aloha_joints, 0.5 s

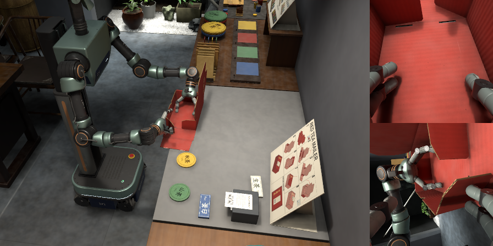R joints 6 24 96 92 -75 107, 510 -155 894, 29 91 -30, -8 -29 -95, 90, tips 0 -54 145, 12 53 147, -12 53 146. L joints 36 -7 60 41 -97 -4, 574 8 822, -9 -72 -69, -98 19 -8, 90, tips 0 54 145, 12 -52 146, -12 -53 147. Torso joints 667. Base. Camera 795 -1454 2054, -11 74 -67, 99 14 -1
[0.629, -0.120, 1.046, 0.724, -1.692, -0.068, 0.71, 0.000, 0.054, 0.145, 0.012, -0.052, 0.146, -0.012, -0.053, 0.147, 0.105, 0.420, 1.675, 1.612, -1.310, 1.864, 0.72, 0.000, -0.054, 0.145, 0.012, 0.053, 0.147, -0.012, 0.053, 0.146, 0.667, 0.000, 0.000, 0.000]

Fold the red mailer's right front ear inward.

[0.633, -0.119, 0.995, 0.711, -1.660, -0.100, 0.70, 0.000, 0.048, 0.146, 0.012, -0.053, 0.146, -0.012, -0.060, 0.146, 0.309, 0.187, 1.497, 1.395, -1.528, 1.842, 0.71, 0.000, -0.054, 0.146, 0.012, 0.052, 0.147, -0.012, 0.053, 0.146, 0.666, 0.000, 0.000, 0.000]
